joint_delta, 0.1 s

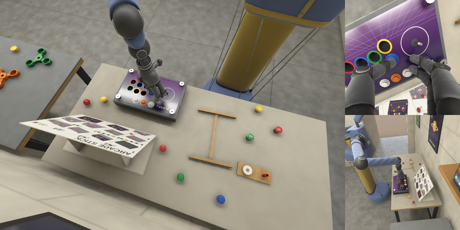R joints 96 67 -118 113 -62 -4 66, 632 -437 92, 4 11 -99, 38 92 12, 34, tips 0 -28 176, 15 28 178, -15 28 178. Torso joints 814. Base. Camera 971 -183 765, -36 -17 -92, -40 92 -1

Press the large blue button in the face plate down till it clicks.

R498503500499505503497504t500496502i500502500m500502500 B500500500
